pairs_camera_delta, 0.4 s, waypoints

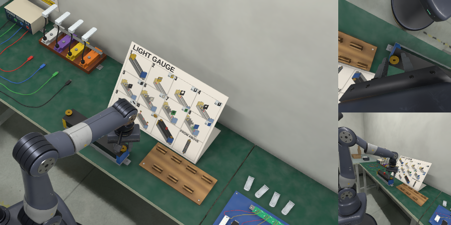R -166 128 1682, -10 58 81, -99 5 -15, 38. Base. Camera 1536, 9 -58 -81

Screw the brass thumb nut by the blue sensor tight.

position x=+0 y=-26 z=-46 rotation rx=+6.5 ry=+5.5 rz=-3.2 grip=+32 | base forward=+0 left=+0 turn_left=+0.0
